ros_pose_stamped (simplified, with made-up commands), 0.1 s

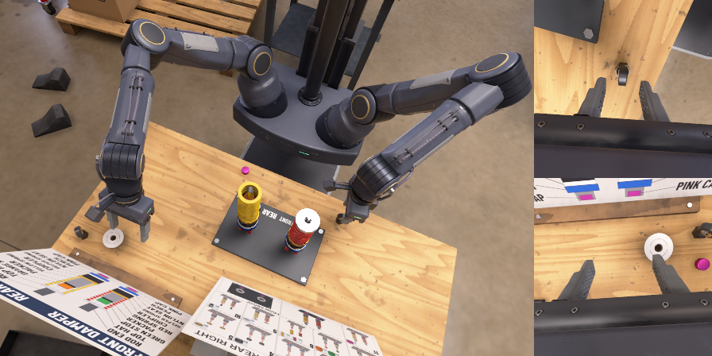R 671 -248 107, 37 1 -93, 2 -100 0, 74. L 379 239 74, 0 0 -100, -98 -18 0, 42. Base. Camera 799 99 916, -45 -11 -89, -39 92 8
right_pose: {position: {x: 0.6710, y: -0.2483, z: 0.1066}, orientation: {x: -0.982, y: -0.009, z: -0.188, w: 0.002}}
right_gripper: {position: 0.0736}
left_pose: {position: {x: 0.3792, y: 0.2393, z: 0.0738}, orientation: {x: 0.769, y: -0.639, z: -0.001, w: 0.002}}
left_gripper: {position: 0.0423}
base: {forward: 0.0000, left: 0.0000, turn_left: 0.000}

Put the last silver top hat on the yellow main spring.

right_pose: {position: {x: 0.6879, y: -0.2900, z: 0.0766}, orientation: {x: -0.982, y: -0.007, z: -0.190, w: 0.000}}
left_pose: {position: {x: 0.3793, y: 0.2394, z: 0.0738}, orientation: {x: 0.769, y: -0.639, z: -0.001, w: 0.002}}
base: {forward: 0.0001, left: 0.0000, turn_left: 0.000}
